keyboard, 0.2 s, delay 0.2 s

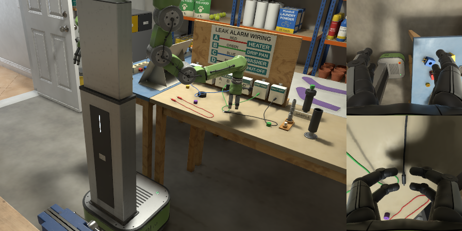R 371 706 1503, 0 100 0, -18 0 -98, 20, tips 18 -19 130, 18 18 131, -18 18 131, -18 -18 130. L -560 617 1951, 0 100 0, 64 0 77, 126, tips 18 74 147, 18 -74 147, -18 -74 147, -18 74 147. Base. Camera 746, 2 46 89, 100 -5 0

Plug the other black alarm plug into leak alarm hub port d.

R> a3 f7 i2
